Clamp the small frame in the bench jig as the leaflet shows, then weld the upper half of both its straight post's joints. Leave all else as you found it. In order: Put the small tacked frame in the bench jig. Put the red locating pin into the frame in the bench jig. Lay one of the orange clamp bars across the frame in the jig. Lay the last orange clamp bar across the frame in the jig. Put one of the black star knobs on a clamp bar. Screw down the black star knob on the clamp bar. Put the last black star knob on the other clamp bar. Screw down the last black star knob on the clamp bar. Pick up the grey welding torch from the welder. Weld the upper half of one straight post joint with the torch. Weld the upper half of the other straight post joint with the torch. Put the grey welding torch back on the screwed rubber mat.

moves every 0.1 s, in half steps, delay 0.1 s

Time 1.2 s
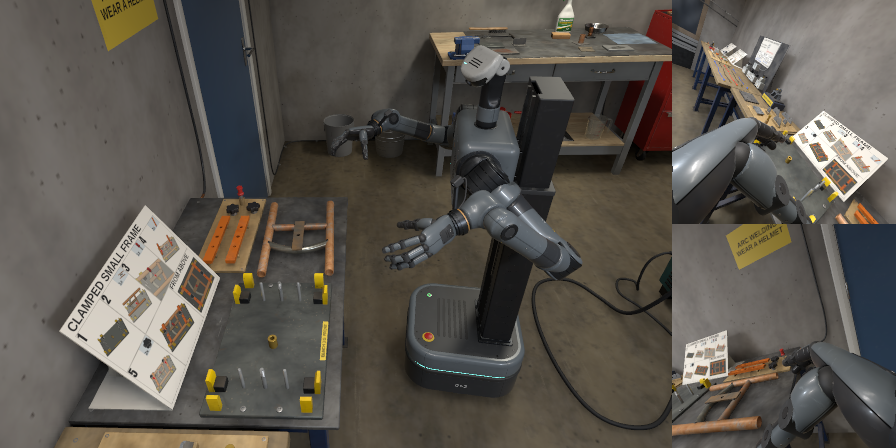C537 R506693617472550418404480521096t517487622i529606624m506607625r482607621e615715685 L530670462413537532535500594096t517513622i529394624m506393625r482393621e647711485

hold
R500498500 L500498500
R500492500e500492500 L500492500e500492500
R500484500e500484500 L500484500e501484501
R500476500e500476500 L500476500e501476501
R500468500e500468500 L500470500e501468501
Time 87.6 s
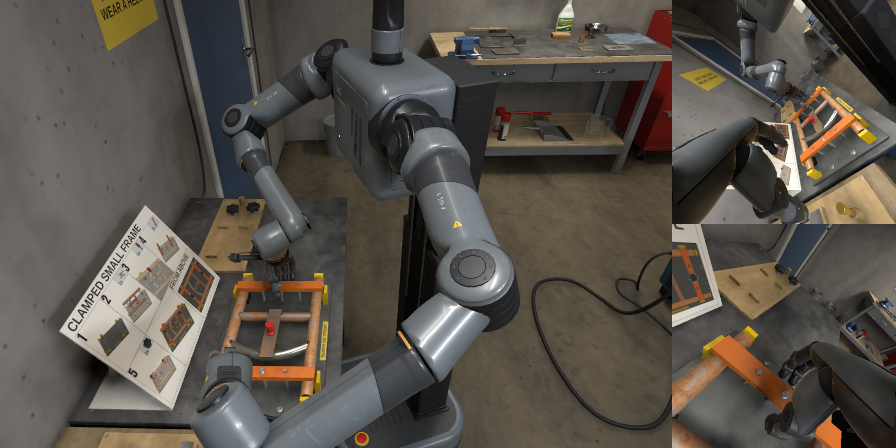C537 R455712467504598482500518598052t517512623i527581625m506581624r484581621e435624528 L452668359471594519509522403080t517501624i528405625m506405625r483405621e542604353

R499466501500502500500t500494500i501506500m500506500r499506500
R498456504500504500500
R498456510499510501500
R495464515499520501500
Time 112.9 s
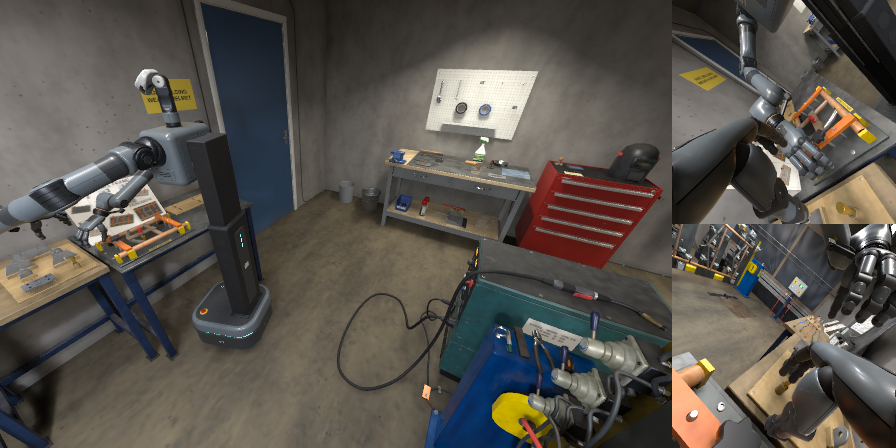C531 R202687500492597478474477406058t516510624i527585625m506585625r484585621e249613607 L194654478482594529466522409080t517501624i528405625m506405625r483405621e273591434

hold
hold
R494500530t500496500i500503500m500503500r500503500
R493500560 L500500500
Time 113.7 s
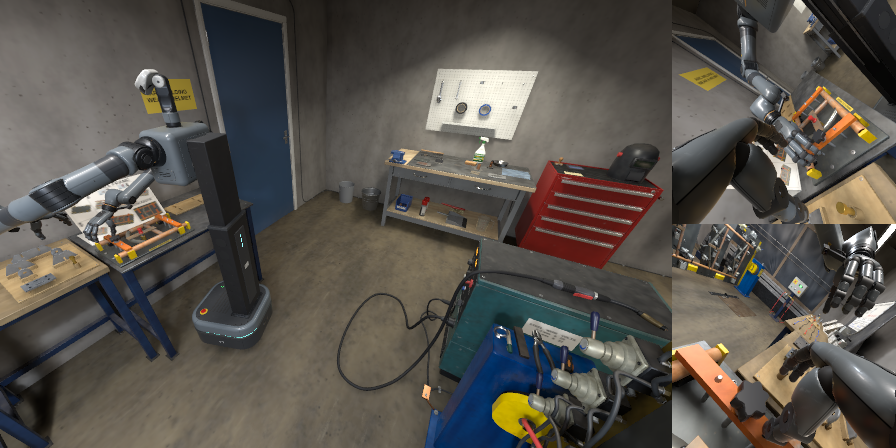C531 R206688514491597478474476406066t517506624i527588625m506588625r484588621e253617625 L194654478482594529466522409080t517501624i528405625m506405625r483405621e273591434

R540504502512500496500
R513510495522500494500
R499512491527500492500
R496512494527498492500
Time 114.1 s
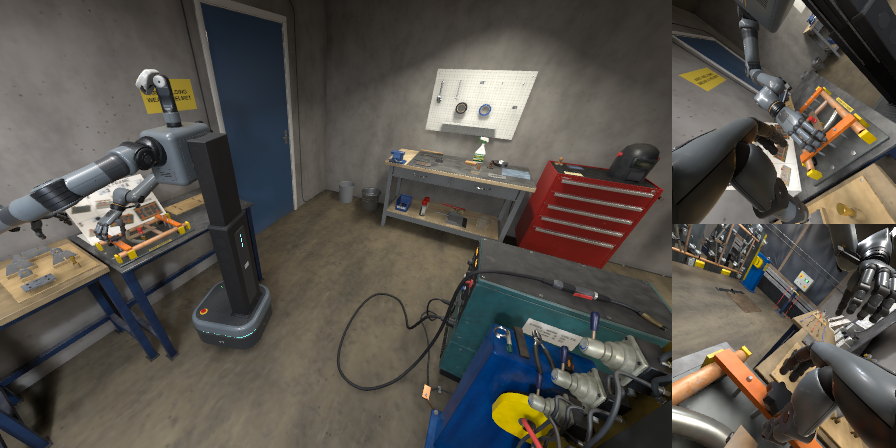C531 R213689515494599489474488404066t517505624i527588625m506588625r484588621e252616622 L195654478482594529466522409080t517501624i528405625m506405625r483405621e273591434

R499506497519484495500
R502500501507468499500
R500498504503454499500
R498498504501442498500
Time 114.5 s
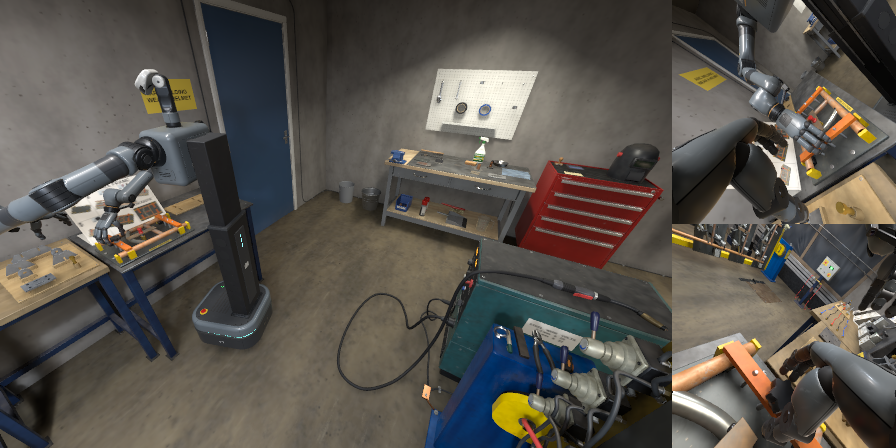C531 R213691515498600500490500401066t517505624i527588625m506588625r484588621e245607615 L194654478482594529466522409080t517501624i528405625m506405625r483405621e273591434

R498496499501434498500
R502496496501428498500
R503496497499436497500
R503496499499452497500
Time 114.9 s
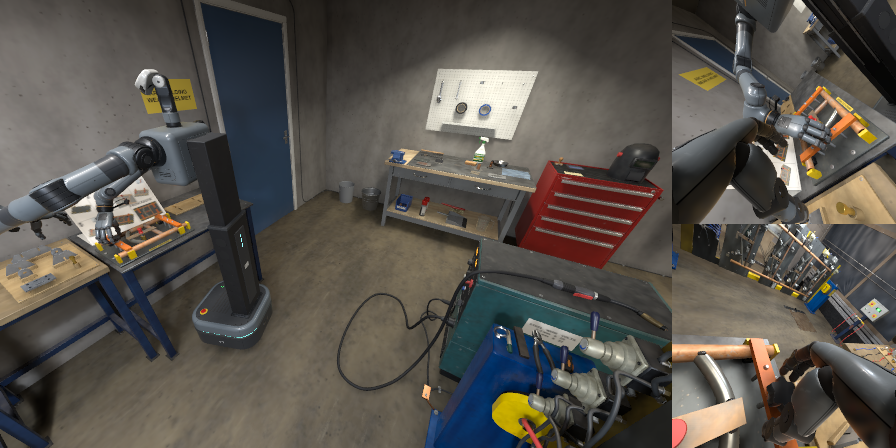C531 R212691515497600500538501408066t517505624i527588625m506588625r484588621e246607603 L194654478482594529466522409080t517501624i528405625m506405625r483405621e273591434

R502498501500474500500
R501500503500490500500
hold
Rt500502500i500499500m500499500r500499500
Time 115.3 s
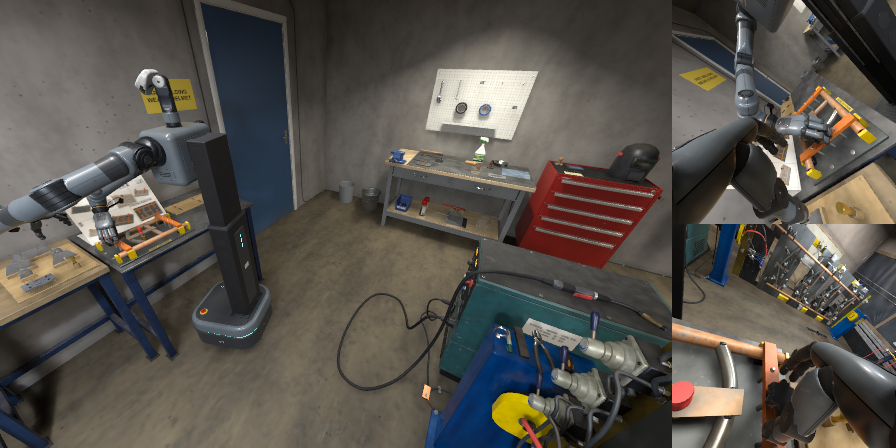C531 R213690515498600499554500416066t517505624i527588625m506588625r484588621e247607599 L194654478482594529466522409080t517501624i528405625m506405625r483405621e273591434

Rt500506500i499495500m500495500r500496500
hold
Rt500505500i500495500m500495500r500495500
R500500500t500504500i500495500m500495500r500495500
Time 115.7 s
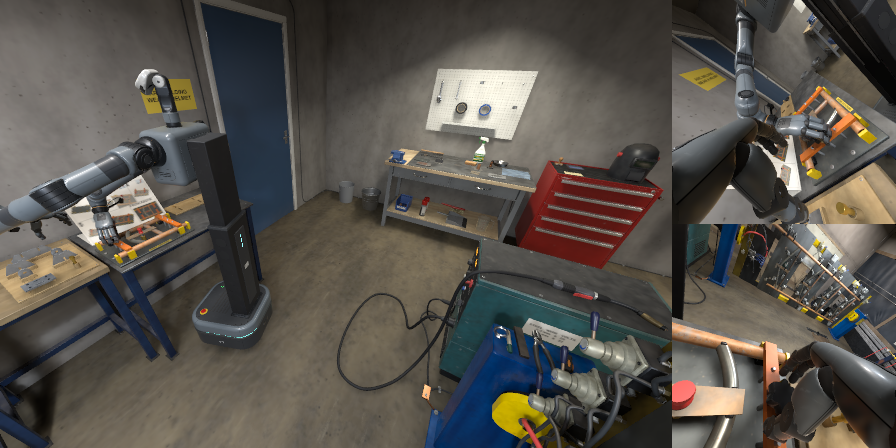C531 R213690515498600499554501416056t517511624i527583625m506584625r484584621e247607599 L194654478482594529466522409080t517501624i528405625m506405625r483405621e273591434

Rt500504500i500495500m500495500r500495500
Rt500504500i500495500m500495500r500495500
Rt500504500i500495500m500495500r500495500
Rt500504500i500495500m500495500r500495500
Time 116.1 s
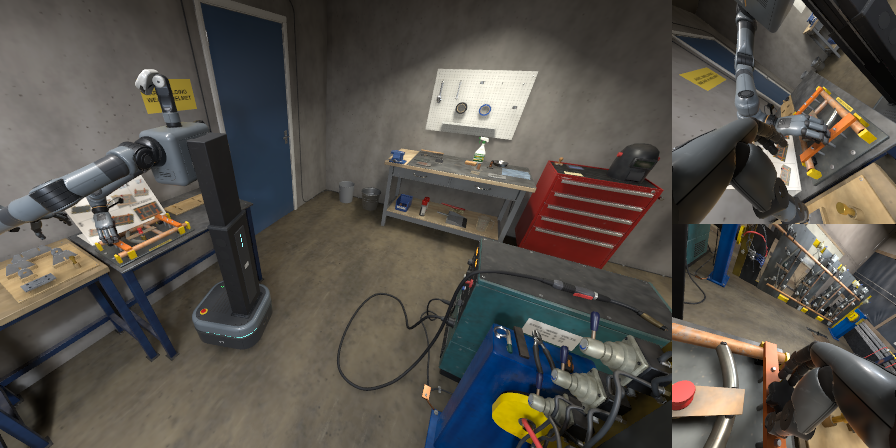C531 R213690515498600499554501416046t517515624i526577625m506578625r485578621e247607599 L194654478482594529466522409080t517501624i528405625m506405625r483405621e273591434

Rt500504500i500495500m500495500r500494500
Rt500504500i500501500m500500499r501494500
Rt500502500i500498500m500499500r500495500
Rt501519496i499489498m500494498
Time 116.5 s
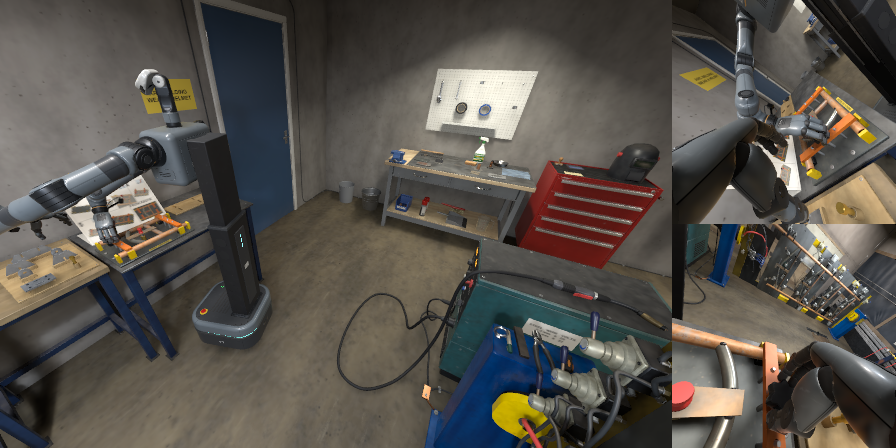C531 R213690515498600499554501416041t517518624i526575625m506575625r485571621e247607599 L194654478482594529466522409080t517501624i528405625m506405625r483405621e273591434

Rt503533490i498480495m500488497
Rt504540485i498476493m500486496
Rt504538486
Rt505539485i498474492m500484495r500498500
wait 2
R501500498502514501500
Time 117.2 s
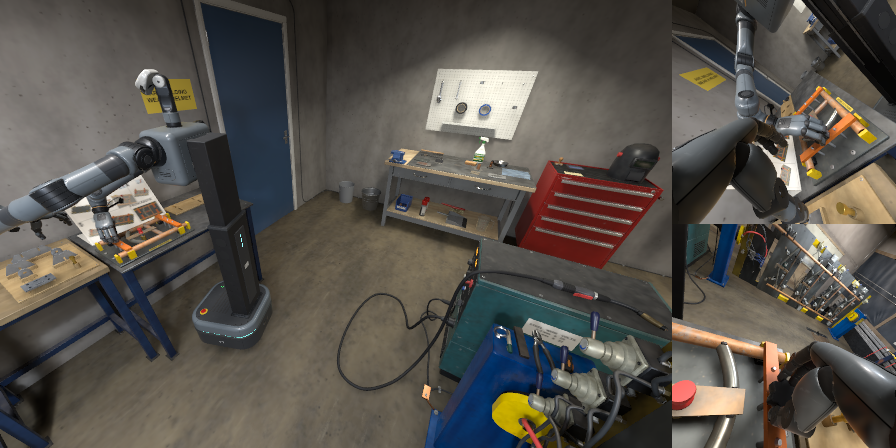C531 R213691515498600499553500416036t516522623i526574625m506575624r486567621e247607599 L194654478482594529466522409080t517501624i528405625m506405625r483405621e273591434

R501500498502532501500e490490535
R498502499499548502500
R497502501499562502500
R497502501499566502500e490486550
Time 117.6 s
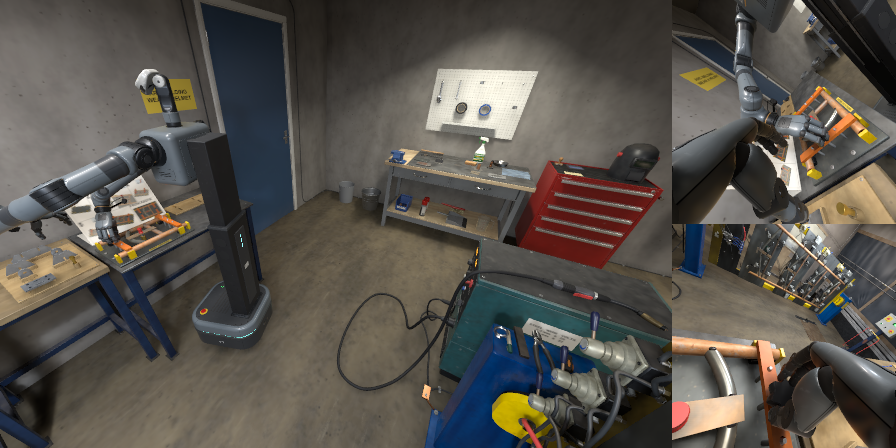C531 R213690515498600500528501404036t516521623i526573625m506575624r486567621e244605609 L195654478482594529466522409080t517501624i528405625m506405625r483405621e273591434

R496504500499564502500e501506544
R496504500499564502500
R498504499499566502500
R496502498497558501500
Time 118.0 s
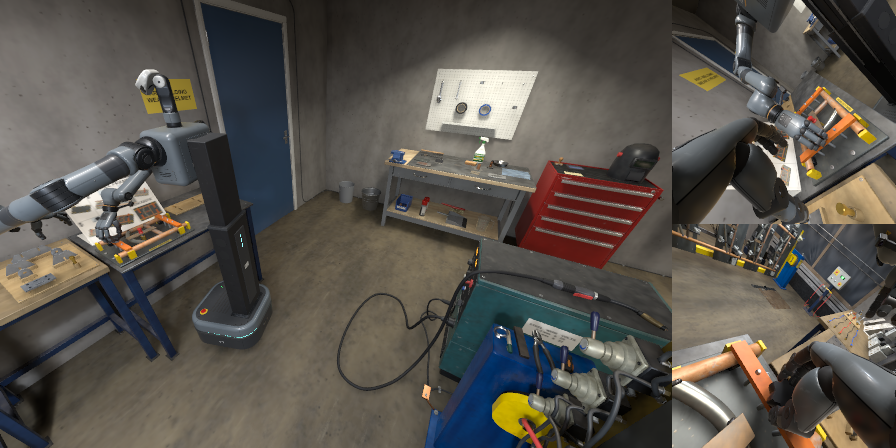C531 R213690515498600500480500402036t516521623i526573625m506574624r486567621e247610617 L195654478482594529466522409080t517501624i528405625m506405625r483405621e273591434

R494502500497544501500
R494502500499526502500
R494502500501512503500t508540484
hold
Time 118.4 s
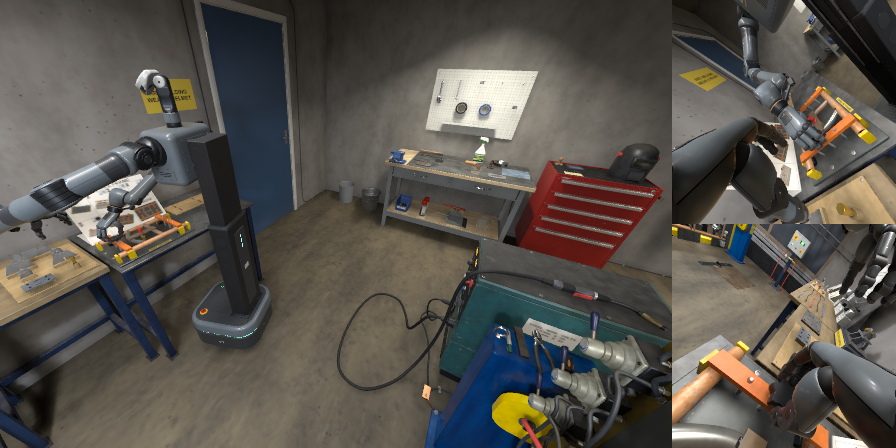C531 R213690514498600499454498411036t515521623i526573625m506574624r486567621e252618619 L195654478482594529466522409080t517501624i528405625m506405625r483405621e273591434

hold
R496502500500510500500
R496502500500520500500
R496502500499524502500
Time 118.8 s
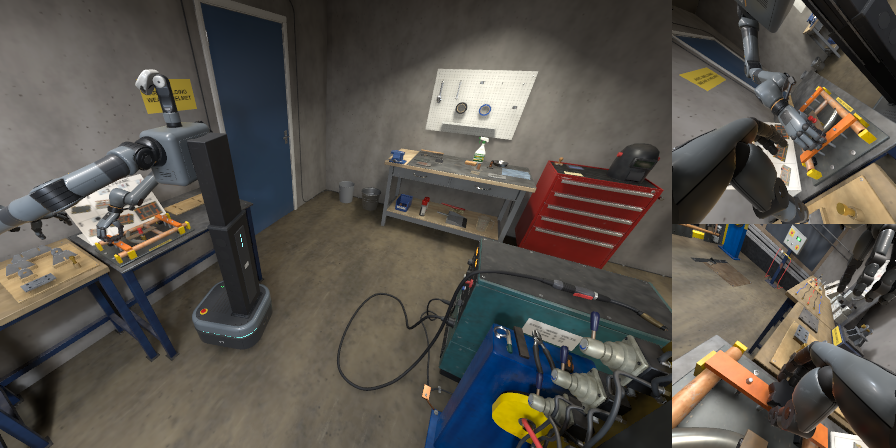C531 R213690514498600499450499414036t516521623i526573625m506574624r486567621e254620619 L195654478482594529466522409080t517501624i528405625m506405625r483405621e273591434

R494502500499522502500
R494502500502514501500
hold
R494502500499502502500
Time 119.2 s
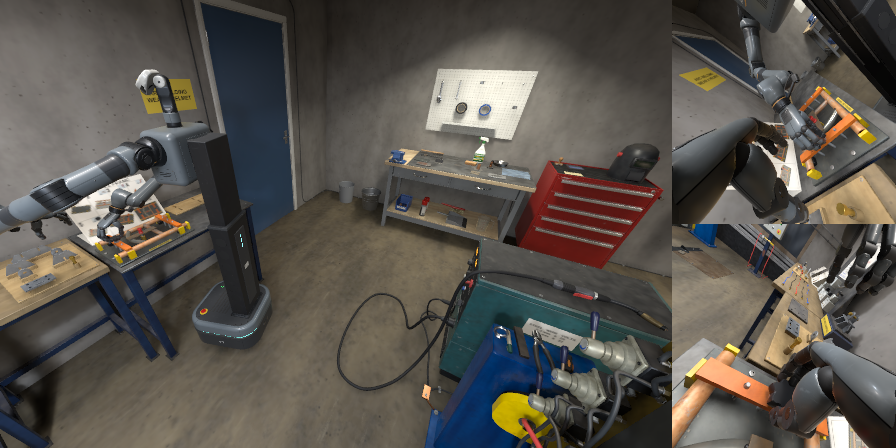C531 R213690514498600500440499420036t515521623i526573625m506574624r486567621e256623618 L195654478482594529466522409080t517501624i528405625m506405625r483405621e273591434

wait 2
Rt507532490i498481495m500489497
Rt502511498i499494499m500496499
Rt500499500i500501500m500501500r500501500
R495502502t500499500i500501500r500502500
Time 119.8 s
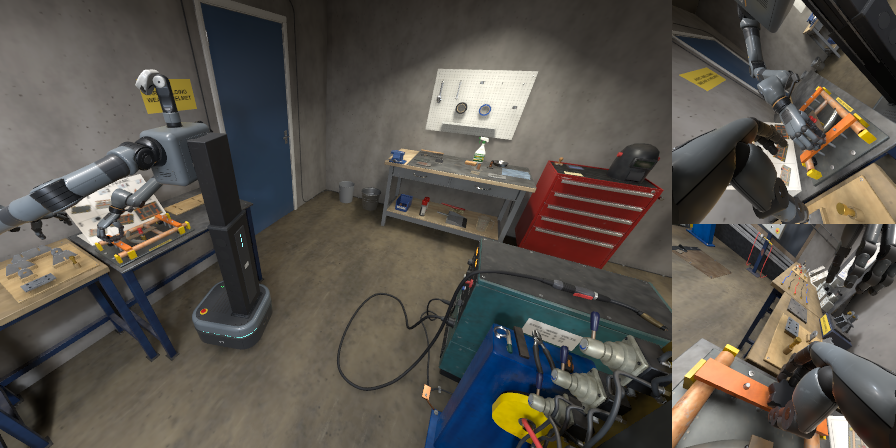C531 R213690514498600499440498420038t515519623i526573625m506574625r486567621e257623618 L195654478482594529466522409080t517501624i528405625m506405625r483405621e273591434

Rt500499500i500502500m500502500r500503500
Ri500502500m500503500r500503500
Rt500495500i501506500m500506500r499507500
Rt501489500i501512500m500510500r499513500
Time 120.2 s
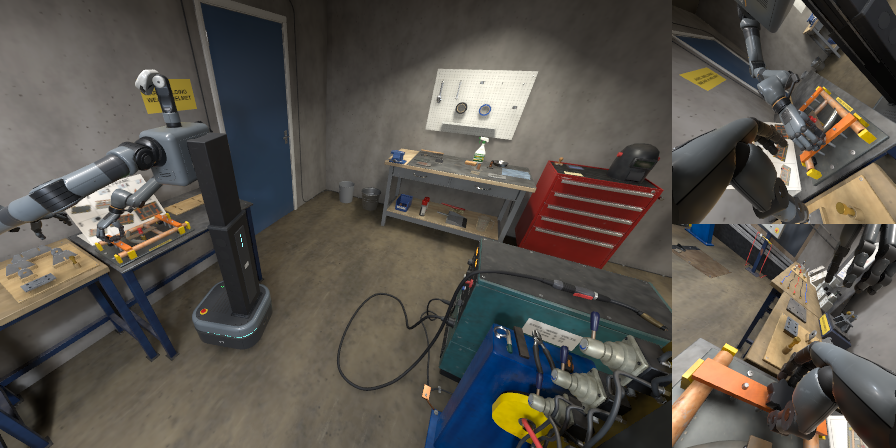C531 R213690515498600499439498421043t515517623i526576625m506577625r485571621e257624618 L194654478482594529466522409080t517501624i528405625m506405625r483405621e273591434

Rt501487500i501513500m500513500r498517500
Rt501492500i501507500m500508500
Rt501497500m500503500
Rt501500500m500499500
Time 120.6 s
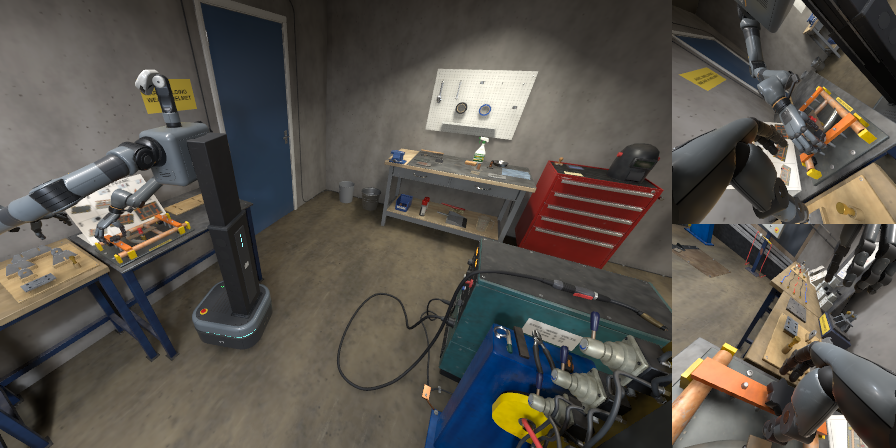C531 R213690515498600499439498421068t516505623i527588625m506589625r484588621e257624618 L194654478482594529466522409080t517501624i528405625m506405625r483405621e273591434

R500500500500498500500
R500500500500484500500t500501500e482476501
R502500501503466499500
R501500503503448499500
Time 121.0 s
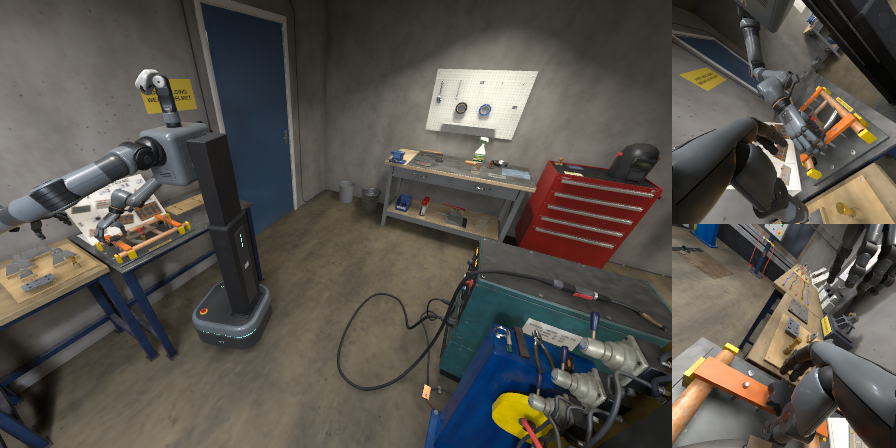C531 R213690514498600499446498416067t517505623i527588625m506588625r484589621e253619618 L194654478482594529466522409080t517501624i528405625m506405625r483405621e273591434

R501500503501436498500
R498498504501434498500
R497498503501440498500
R497498501501444498500
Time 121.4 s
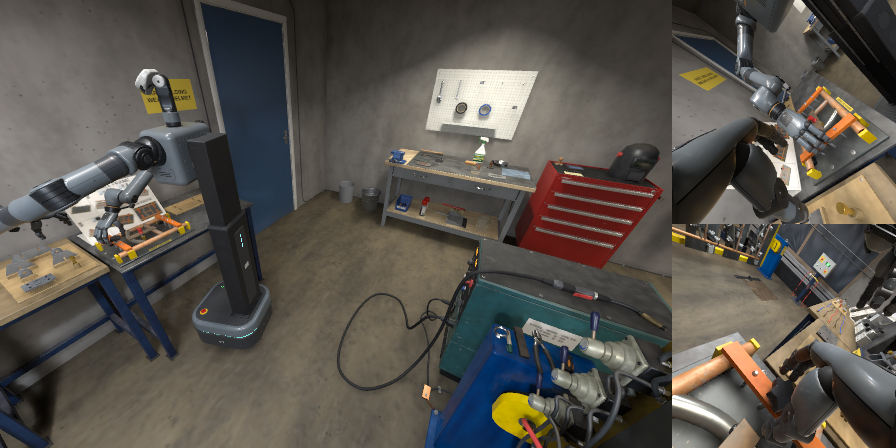C531 R213691515497600500489500401066t517505623i527588625m506588625r484589621e243602613 L194654478482594529466522409080t517501624i528405625m506405625r483405621e273591434

R501496498501440498500
R504494500501434498500
R504496502499438497500
R503498499499448497500
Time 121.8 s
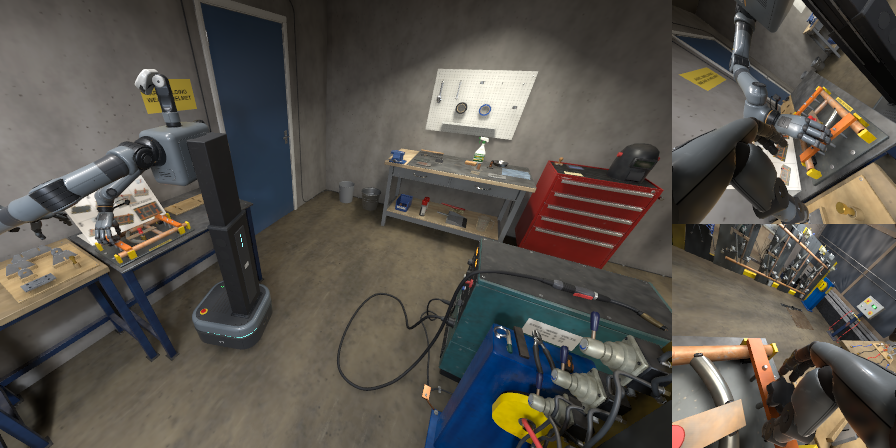C531 R212690515497600500534501406066t517505623i527588625m506588625r484589621e245605604 L194654478482594529466522409080t517501624i528405625m506405625r483405621e273591434

R503498499501464498500
R502500501503484499500
hold
R502500501500500500500
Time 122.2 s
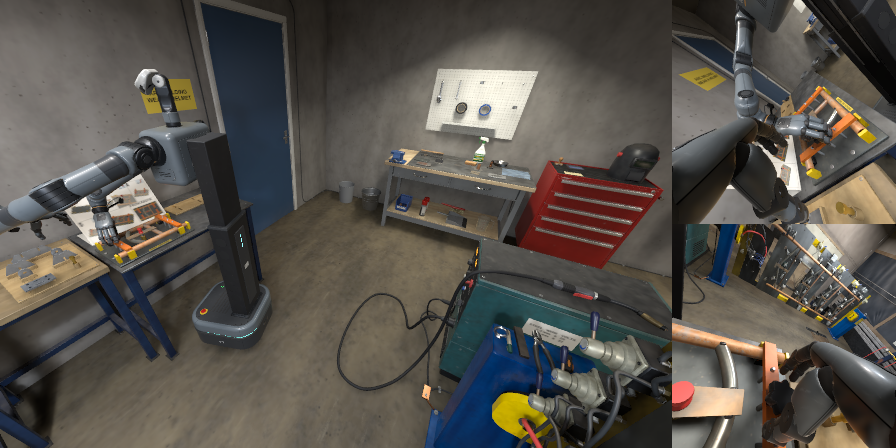C531 R213691515498600500554501416066t517505623i527588625m506588625r484589621e246606598 L194654478482594529466522409080t517501624i528405625m506405625r483405621e273591434

Rt500506500i500496500m500495500r500496500
R499500502
Rt500505500i500496500m500495500r500496500
Rt500504500i500495500m500495500r500495500
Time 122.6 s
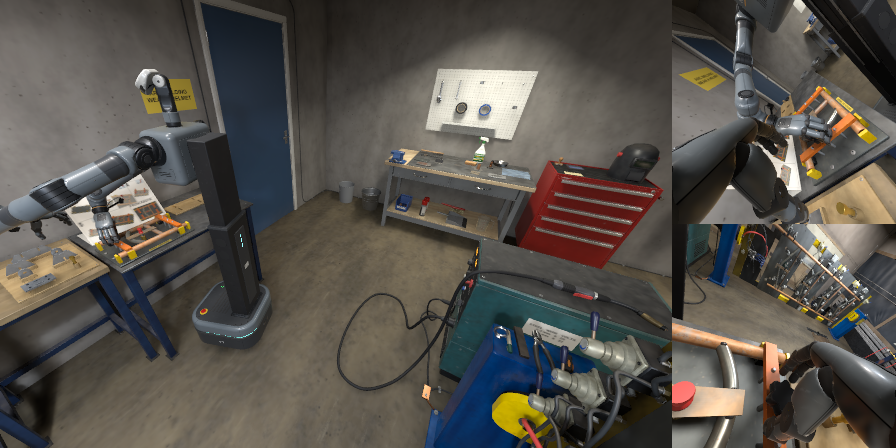C531 R213691515498600499554501416058t517510623i527585625m506584625r484585621e246606598 L194654478482594529466522409080t517501624i528405625m506405625r483405621e273591434

Rt500504500m500495500r500495500
Rt500504500i500495500m500495500r500495500
Rt500504500i500495500m500495500r500495500
Rt500504500i500495500m500495500r500495500
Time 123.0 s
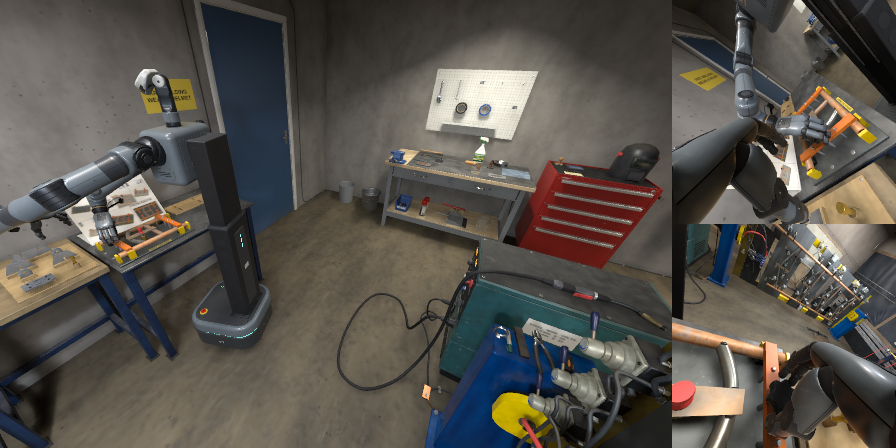C531 R213691515498600499554501416048t517514623i526579625m506578625r485579621e246606598 L194654478482594529466522409080t517501624i528405625m506405625r483405621e273591434

Rt500504500i500495500m500495500r500495500
Rt500504500i499495500m500500499r500494500
Rt500504500i499494500r501494500
Rt500505499i500497499m500497499r500495500
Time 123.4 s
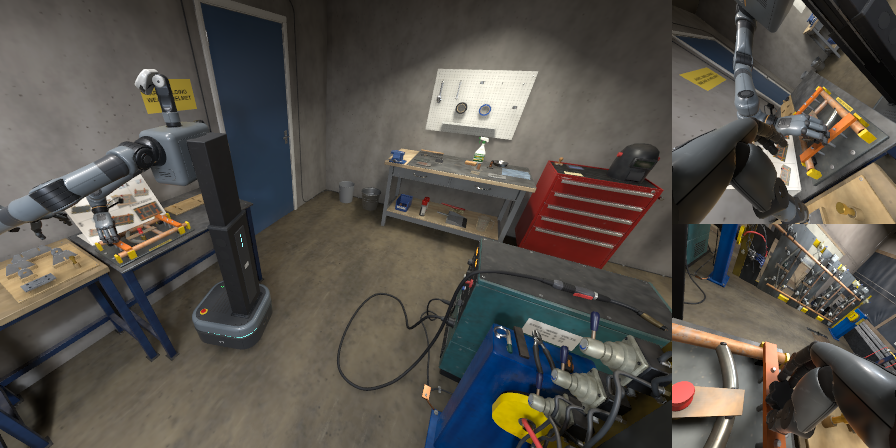C531 R213691515498600499554501416041t517518624i526574625m506576625r485573621e246606598 L194654478482594529466522409080t517501624i528405625m506405625r483405621e273591434

Rt501521495i499488497m500492498
Rt503530492i499483496m500489498
R500498500t503528492i499483496
Rt503528492i499482496m500488498r500498500
hold
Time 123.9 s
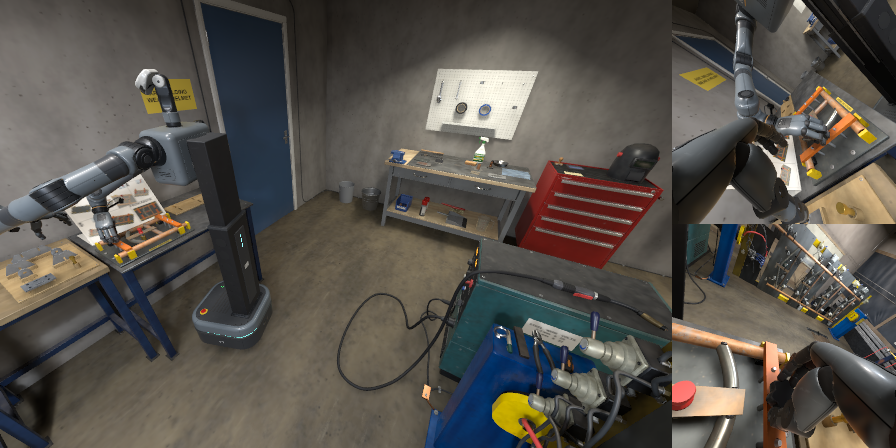C531 R213690515498600499554500416037t517521623i526573625m506575625r486567621e246606599 L194654478482594529466522409080t517501624i528405625m506405625r483405621e273591434

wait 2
R498500499500512500500
R498500499500526500500
R498500499501542503500t504530491i499481495m500488497
R498502499501552503500t506534488i498479494m500486496
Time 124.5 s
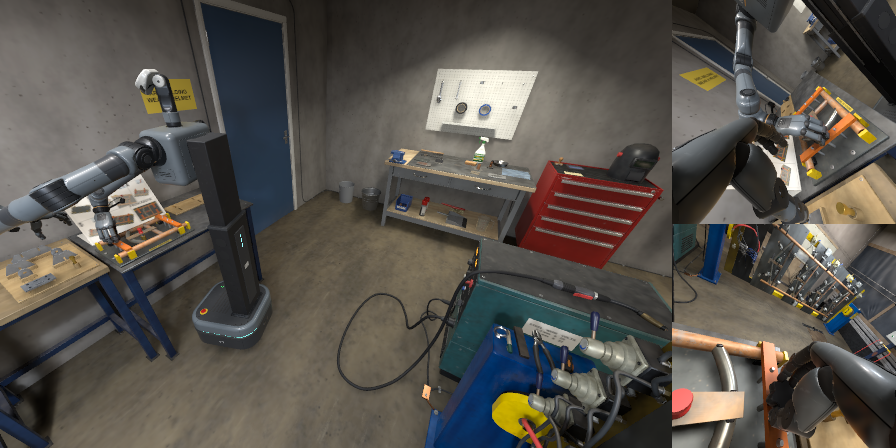C531 R213690515498600500542501409036t515521623i526572625m506575625r486567621e245605604 L195654478482594529466522409080t517501624i528405625m506405625r483405621e273591434

R496502500500546500500t507538486i498477493m500485495
R496502500498534499500t508540484i498477492e489480521
R496502500500520500500t510540485m500484495
hold
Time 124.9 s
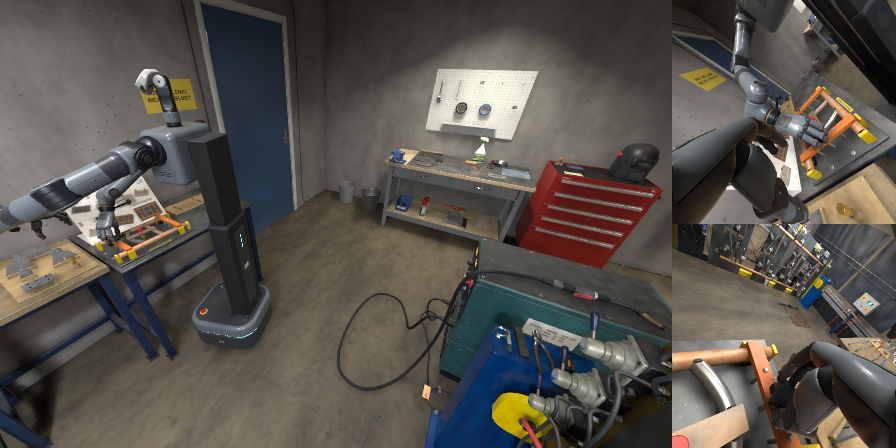C531 R214690515498600499515500401036t512521623i526572625m506575625r486567621e243602610 L195654478482594529466522409080t517501624i528405625m506405625r483405621e273591434

hold
Rt513540484i498477493
R494502500500506500500
R493502501499520502500
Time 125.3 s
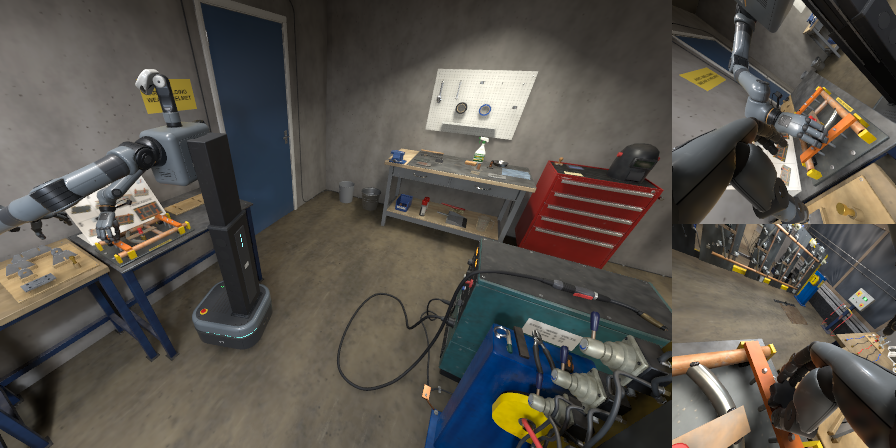C531 R213690515498600500514500401036t512521623i526572625m506575625r486567621e243602610 L195654478482594529466522409080t517501624i528405625m506405625r483405621e273591434

R493502501501534503500
R491502501502540501500
R491502501500538500500
R491502501497526501500t513540484
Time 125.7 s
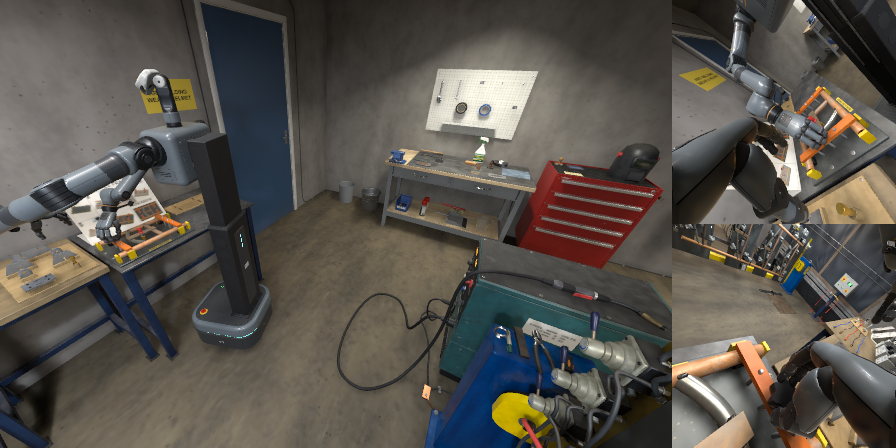C531 R214690514498600500493500400036t512521623i526572625m506575625r486567621e242599613 L195654478482594529466522409080t517501624i528405625m506405625r483405621e273591434

hold
hold
Rt515540484
R491502501502508501500
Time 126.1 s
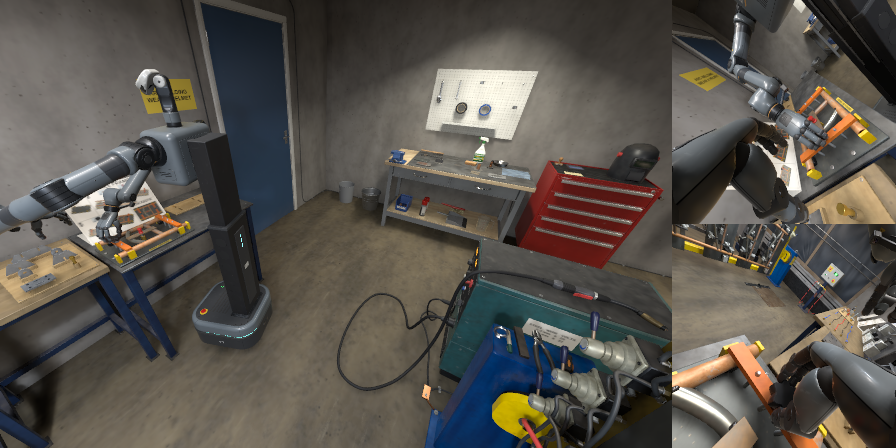C531 R214690514498600499487499401036t512521623i526572625m506575625r486567621e242600614 L195654478482594529466522409080t517501624i528405625m506405625r483405621e273591434

R491502501502520501500
R491502501500534500500t516540484
R491502501500542500500
R491502501499542502500
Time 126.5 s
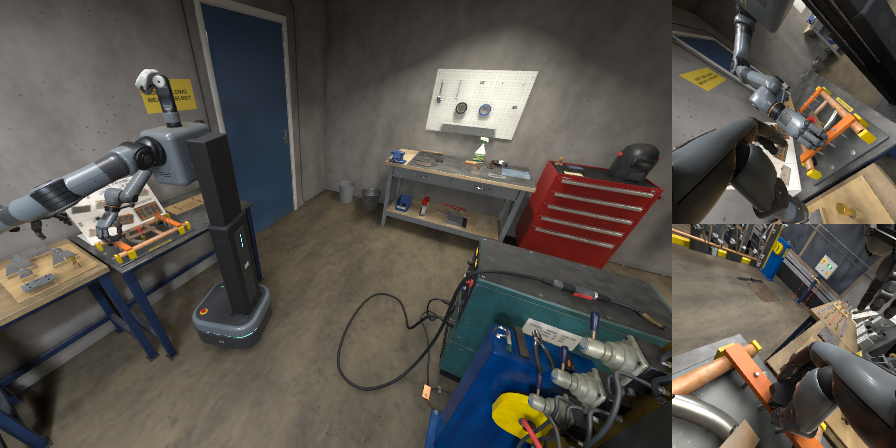C531 R214690514498600500474499404036t512521623i526572625m506575625r486567621e246607617 L195654478482594529466522409080t517501624i528405625m506405625r483405621e273591434

R491502501499528502500
Rt518541484m499484495
hold
hold
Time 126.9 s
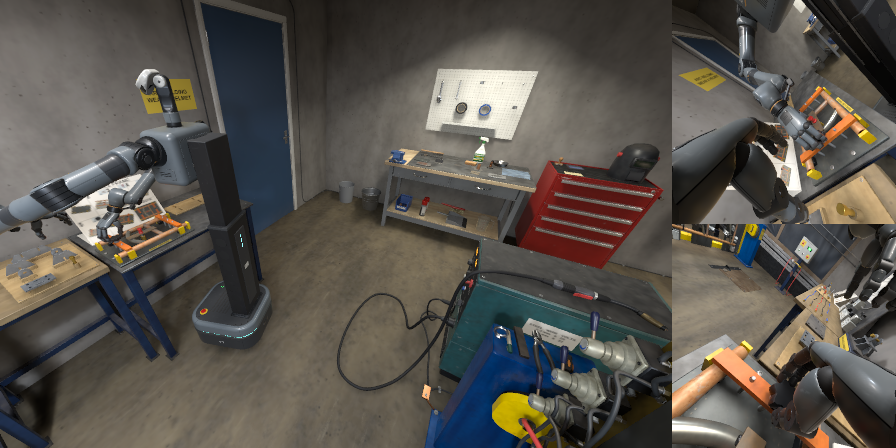C531 R214690514498600499462499407036t512521623i526571625m506575625r486567621e248611618 L195654478482594529466522409080t517501624i528405625m506405625r483405621e273591434

Rt510522495i499488497m500492498
Rt499500500i500499500m500499500
Rt500499500i500501500m500501500r500501500
Rt501499500i500502500m500502500r500502500
R494502504500506500500t501500500i500502500m500503500r500503500
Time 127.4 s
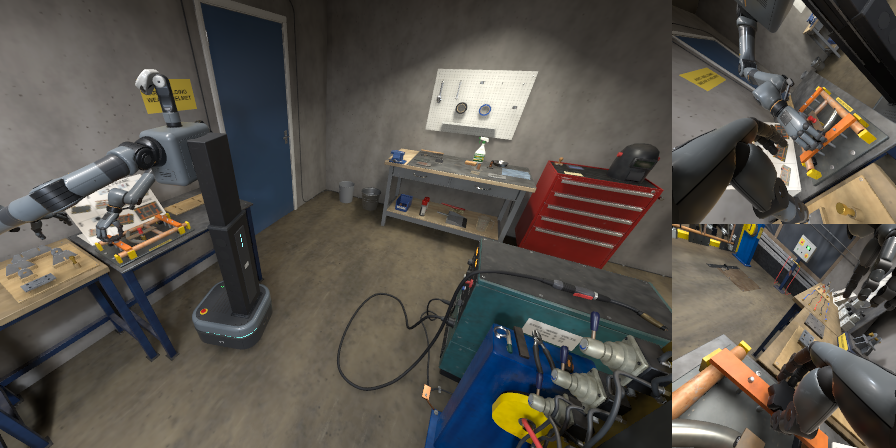C531 R213690514498600500460499408041t512517623i526574625m506576625r486568621e248612618 L195654478482594529466522409080t517501624i528405625m506405625r483405621e273591434

Rt500499500i500502500m500503500r500504500
Rt502492500i501507500m500508500r499512500
Rt503488500i501514500m500512500r499516500
Rt503489500i501513500m500512500r499514500
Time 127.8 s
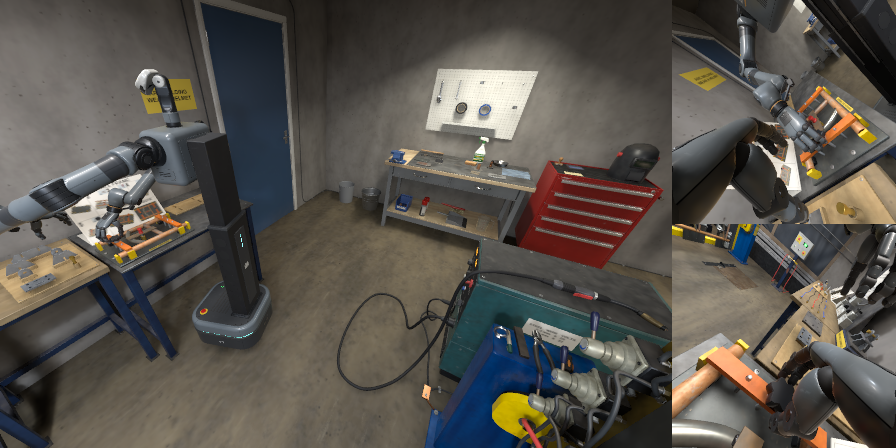C531 R213690515498600499459499409056t514511623i527582625m506585625r484580622e249612618 L194654478482594529466522409080t517501624i528405625m506405625r483405621e273591434

R500500500t502494500i501506500m500506500r499509499
Rt502498500m500500499
Rm500497500
Rm500498500
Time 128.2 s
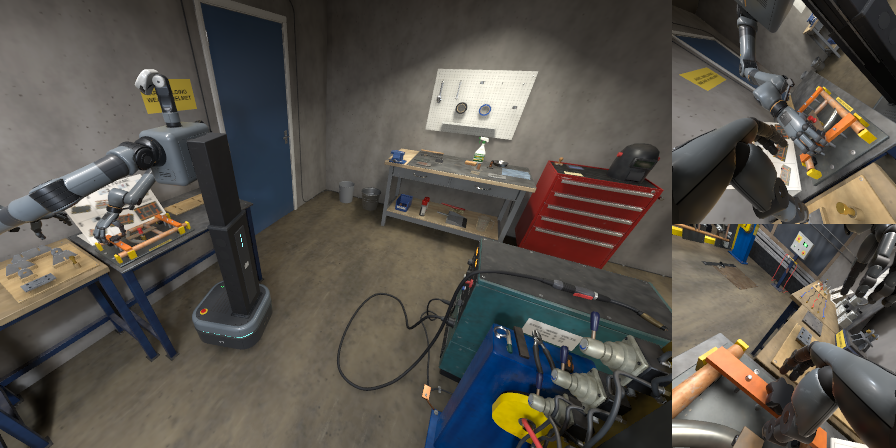C531 R213690515498600499458499409067t517505623i527589625m506589625r484589621e249612618 L194654478482594529466522409080t517501624i528405625m506405625r483405621e273591434

hold
hold
R500492500
R500482500t500501500i500499500m500499500r500499500
R502468505t500504500
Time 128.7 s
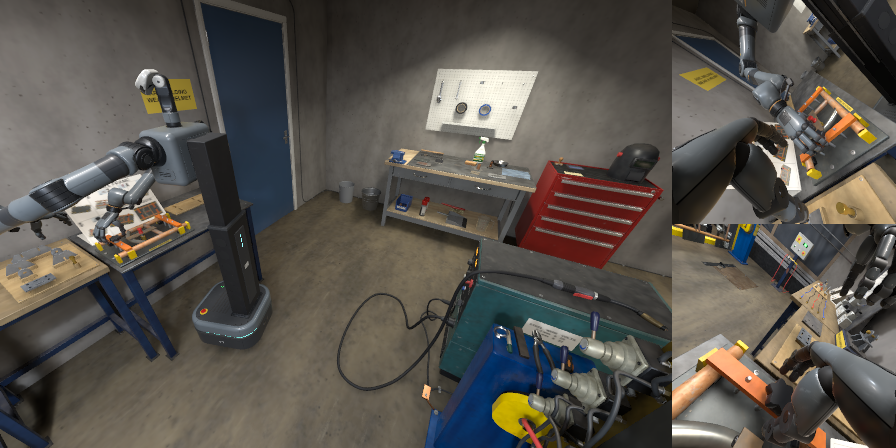C531 R213688514498600499459499409067t517505623i527588625m506588625r484588621e248612619 L194654478482594529466522409080t517501624i528405625m506405625r483405621e273591434

R505458513t500510500i500497500m500497500
R510458532501498503500t500502500i500501500m500499500
R518466551502494505500t500497500i500499500
R527476572502492505500t500495500e508476575
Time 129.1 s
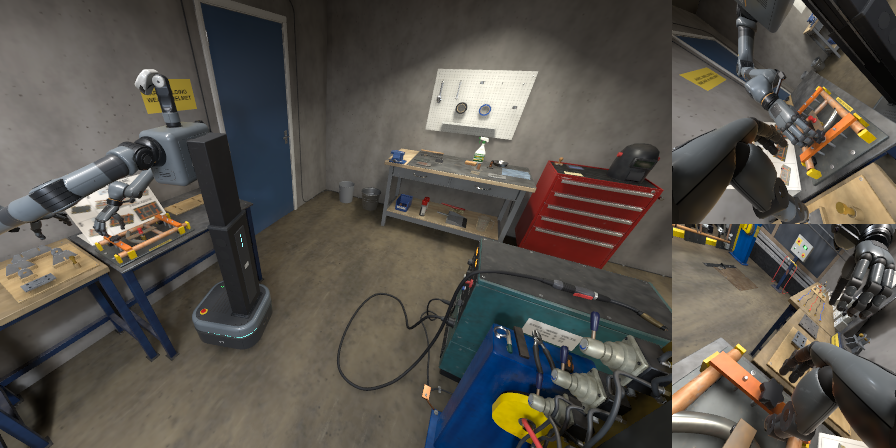C531 R215680521496600500460498408061t517509624i527587625m506586625r484588621e248608628 L194654478482594529466522409080t517501624i528405625m506405625r483405621e273591434

R533484587502492505500i500499500e517476585
R535490594501492507500e527476591
R538494598501492507500
R538494598504490506500
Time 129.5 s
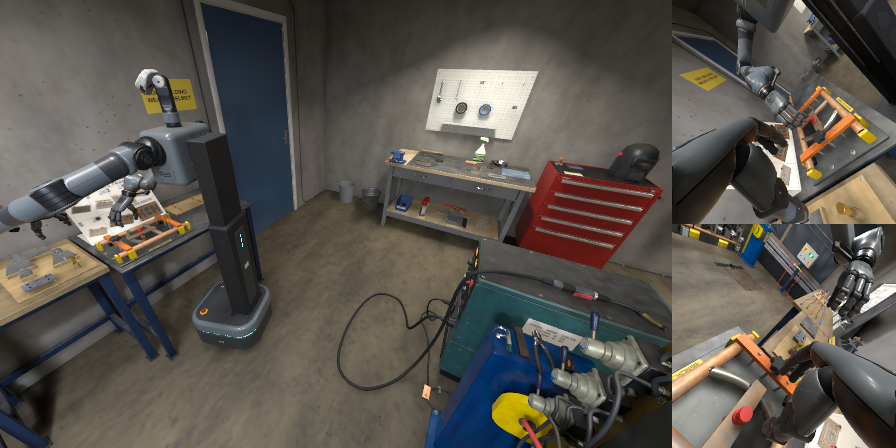C531 R222677541489599500466497406063t517507624i527587625m506587625r484588621e254603648 L194654478482594529466522409080t517501624i528405625m506405625r483405621e273591434

R538496598504490506500
R536494597502490505500
R537494600502490505500
R537496600503492508500
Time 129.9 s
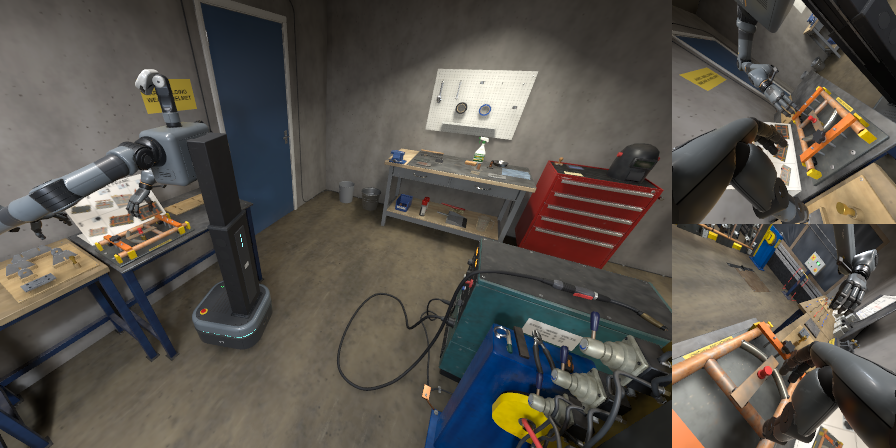C531 R230675563484599501474497404063t517507624i527587625m506587625r484588621e267595666 L194654478482594529466522409080t517501624i528405625m506405625r483405621e273591434

R537496600503492508500
R538496598504490506500
R536494597504490506500
R537494600501492507500
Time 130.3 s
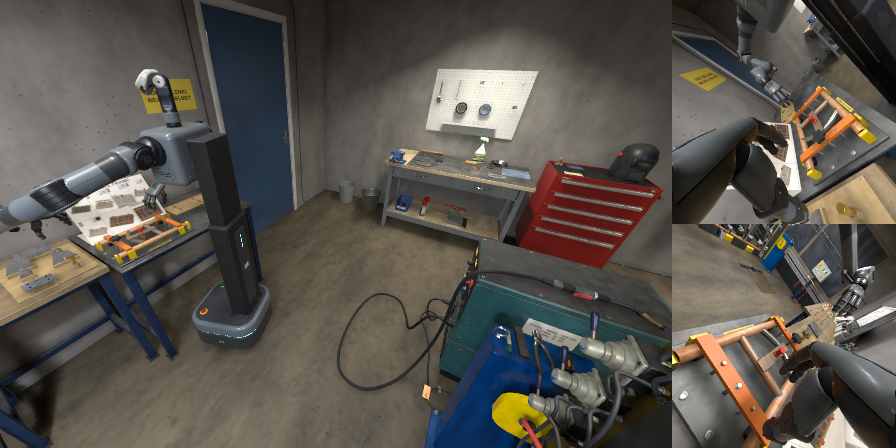C531 R238674585477597503480498402063t517507624i527587625m506587625r484588621e284584678 L194654478482594529466522409080t517501624i528405625m506405625r483405621e273591434

R537496600501492507500
R535496599502490505500
R532496595503490503500
R526500584504492502500
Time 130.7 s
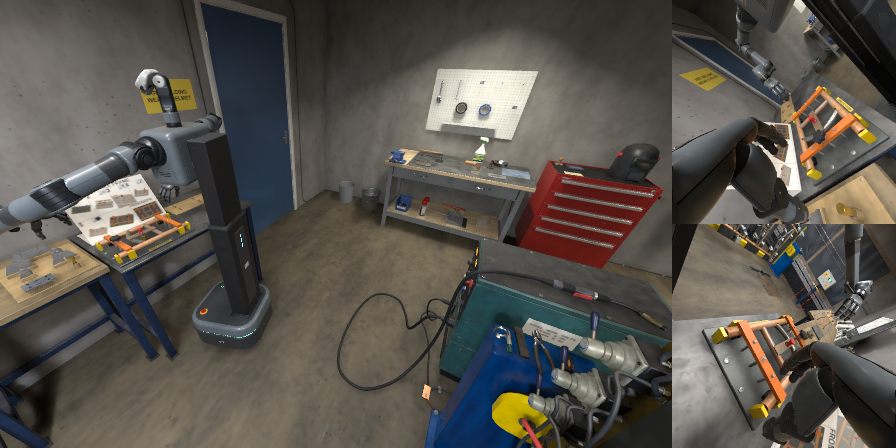C531 R246673606472596502487498401063t517507624i527587625m506587625r484588621e301569683 L195654478482594529466522409080t517501624i528405625m506405625r483405621e273591434

R517504570503492499500
R508504564501494498500e497452492
R503504560501496498500e508476497
R514512555502494494500e510488498
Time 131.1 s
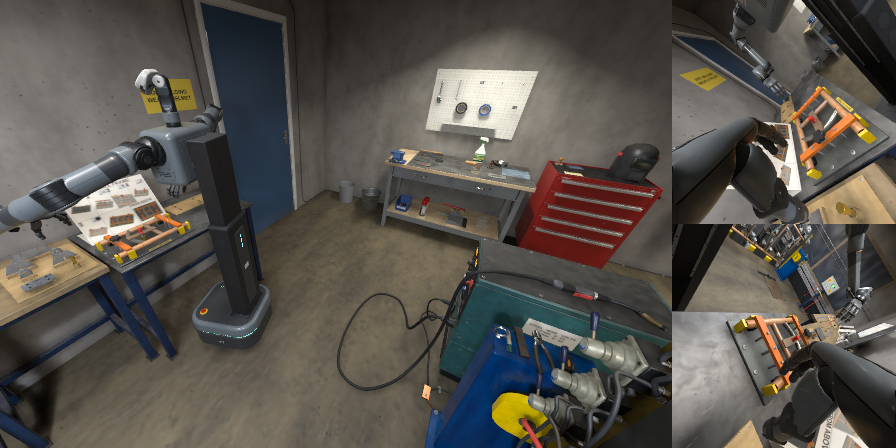C531 R248673620472596501492499400063t517507624i527587625m506587625r484588621e304559682 L194654478482594529466522409080t517501624i528405625m506405625r483405621e273591434

R513512553502494494500
R506508548500494494500
R506510559501492492500
R508514581502490490500e510504502
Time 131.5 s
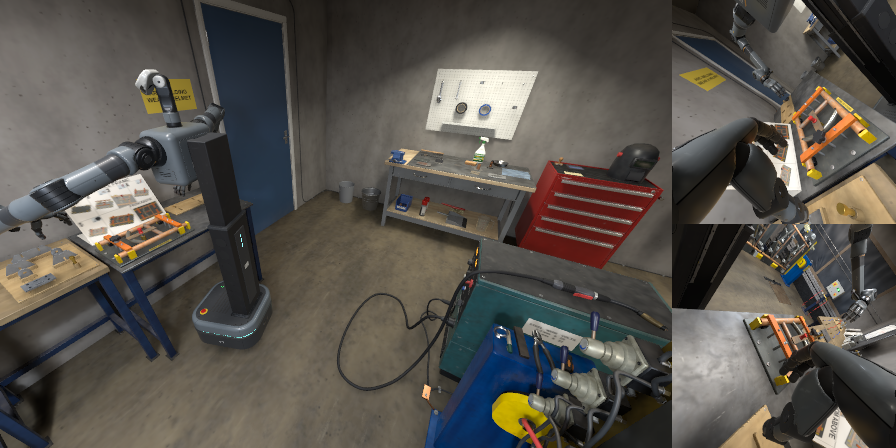C531 R251675632476597501498500400063t517507624i527587625m506587625r484588621e306558682 L195654478482594529466522409080t517501624i528405625m506405625r483405621e273591434

R509516599501488487500e514512503
R511518604501488487500e503518503
R509518603501488487500e498518504
R510518602501488487500e488522504
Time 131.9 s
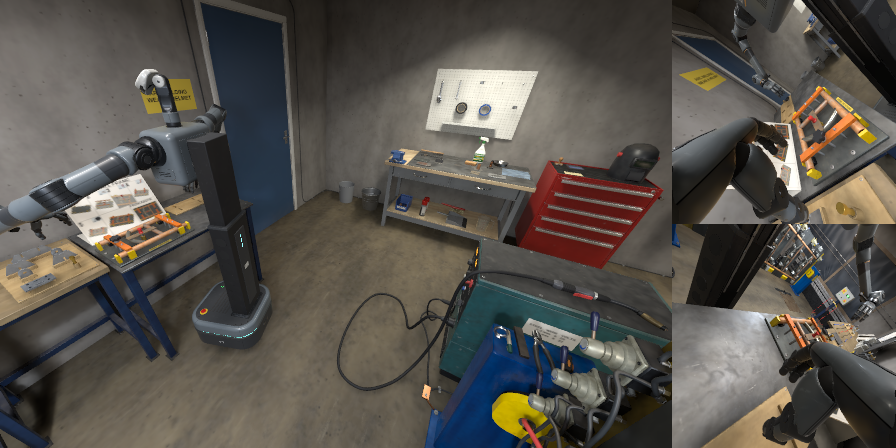C531 R254679654485599499507500400063t517507624i527587625m506587625r484588621e308562683 L194654478482594529466522409080t517501624i528405625m506405625r483405621e273591434

R510518602503486486500e481526503
R508518601503486486500e473528502
R508518596503488488500
R508516592502490490500
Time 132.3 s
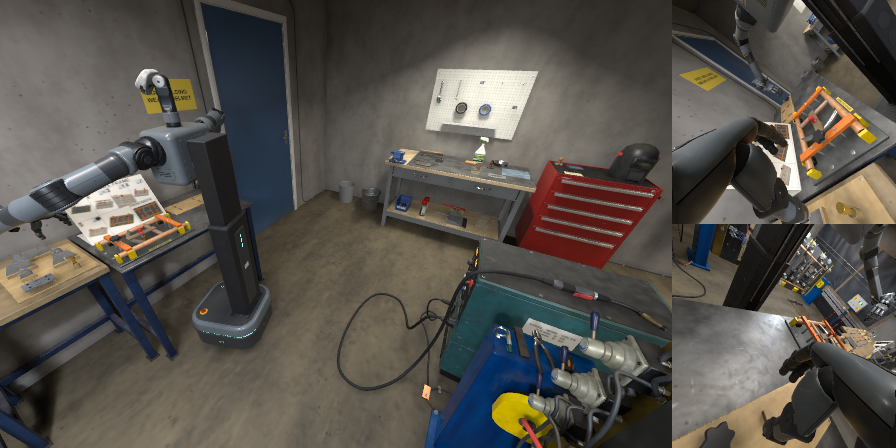C531 R256683676495600499517500401063t517507624i527587625m506587625r484588621e303568683 L194654478482594529466522409080t517501624i528405625m506405625r483405621e273591434

R506512574502492490500
R505508552503494493500e485528500
R503506529503496497500
hold
